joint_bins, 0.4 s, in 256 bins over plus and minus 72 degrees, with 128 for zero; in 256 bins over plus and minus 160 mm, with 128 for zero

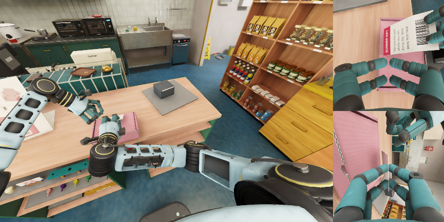R joints 41 -4 -70 101 -30 -95 65, 510 88 1003, 94 -3 -34, 34 -1 94, 0, tips 19 -6 130, 19 6 131, -19 6 130, -19 -6 130. L joints 68 31 -49 62 92 -92 24, 591 149 979, -2 -57 -82, -100 3 0, 2, tips 19 9 109, 19 -9 109, -19 -10 109, -19 9 109. Torso joints 684. Base. Head -20 45. Camera 131 -26 1387, 66 -24 -71, -34 -94 0

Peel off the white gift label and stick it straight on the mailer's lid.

125 130 126 127 127 130 131 1 128 128 128 128 128 128 128 128 128 128 128 128 127 123 126 129 126 132 132 6 128 128 128 128 128 128 128 128 128 128 128 128 128 128 128 128 128 128
